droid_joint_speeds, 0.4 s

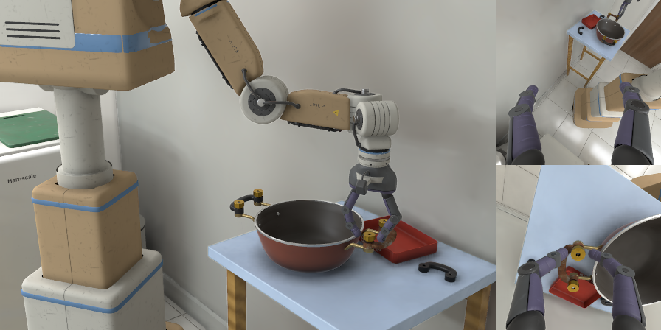R joints -2 26 80 66 72 -97 127, -14 -664 917, 0 0 -100, 17 99 0, 32, tips 0 -25 146, 0 24 146. L joints 55 37 -44 101 -81 10 152, 360 96 1158, -9 -74 -66, -98 -5 19, 126, tips 0 75 146, 0 -74 147. Torso joints 701. Base. Camera -1151 -808 1459, 89 31 -33, 33 -94 -1

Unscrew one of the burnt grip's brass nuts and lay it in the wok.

[0.01, 0.00, 0.00, 0.00, 0.00, 0.01, 0.00, 0.82, 0.000, 0.013, 0.001, 0.000, -0.011, 0.000, 0.00, 0.00, 0.00, 0.00, 0.00, 0.00, 0.00, 0.00, 0.000, 0.000, 0.000, 0.000, 0.000, 0.000, 0.000, 0.000, 0.000, 0.000]
